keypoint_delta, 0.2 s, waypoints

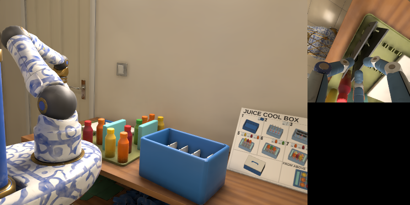R -461 324 1209, 0 100 1, 52 0 85, 22, tips 0 -19 146, 16 9 146, -16 10 146. Base. Camera 493, 1 20 98, 100 -6 0

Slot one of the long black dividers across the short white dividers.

R505550500502500504498500496t500502499i497499499m503498499 B500500500
